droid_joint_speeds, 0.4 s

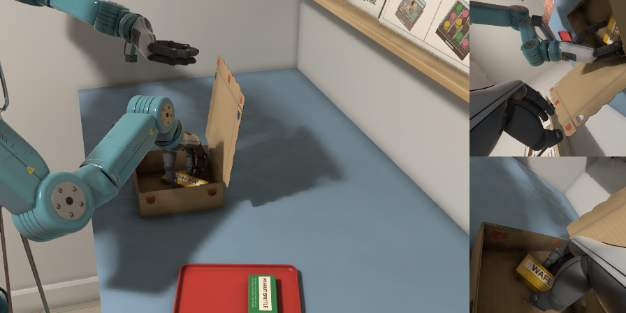R joints 38 13 -52 92 26 -65 11, 480 6 820, 0 0 -100, 74 67 0, 47, tips 15 16 124, 21 77 125, 4 78 125. L joints 64 60 -77 117 2 0 -15, 528 108 1055, 93 -34 -17, 33 94 -5, 27, tips 15 -26 124, 21 -68 125, 4 -68 125. Torso joints 327. Base. Camera 291 -1071 1475, 24 84 -48, 96 -27 0

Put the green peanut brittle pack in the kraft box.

[0.13, 0.10, 0.11, 0.49, 0.05, -0.52, 0.28, 0.37, 0.000, -0.011, 0.000, 0.000, 0.013, 0.000, 0.001, 0.014, 0.000, 0.01, 0.00, 0.00, 0.00, 0.00, 0.00, 0.00, 0.71, 0.000, 0.000, 0.000, 0.000, 0.000, 0.000, 0.000, 0.000, 0.000, -0.001, 0.000, 0.000, 0.000]
